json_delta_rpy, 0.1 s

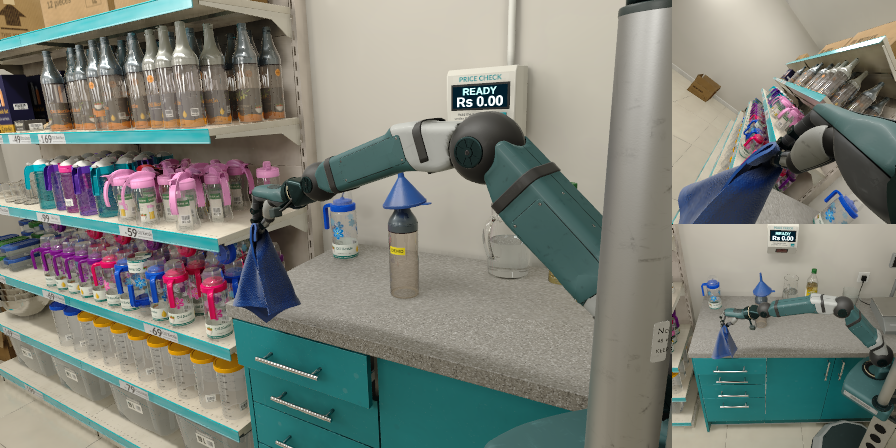R 722 434 1176, 45 28 -85, 72 45 53, 0, tips 14 39 125, 21 53 126, 4 49 125. Camera -354 455 1449, 95 -17 -26, -20 -98 -6

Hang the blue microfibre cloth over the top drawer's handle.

{"arm": {"position": {"x": -1.6, "y": 1.5, "z": -14.3}, "rotation": {"roll": -0.2, "pitch": 0.0, "yaw": 0.2}}}
